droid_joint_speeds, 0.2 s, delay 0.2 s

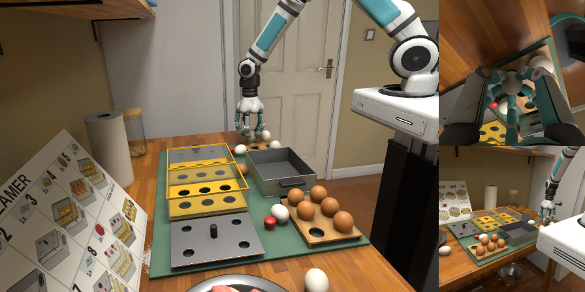R joints 35 35 110 -1 36 -132, 468 -285 68, -1 0 -100, -13 99 0, 34, tips 0 -25 146, 24 -8 146, 15 20 146, -15 20 146, -24 -8 146. Torso joints 773. Base. Camera 751 756 459, -14 -91 -38, -99 16 -4

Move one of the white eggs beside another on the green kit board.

[0.00, 0.03, -0.01, -0.03, -0.02, 0.01, 0.87, 0.000, -0.040, 0.019, 0.052, -0.020, 0.027, 0.032, 0.051, 0.030, -0.031, 0.046, 0.028, -0.056, -0.017, 0.028, 0.000, 0.000, 0.000, 0.00]
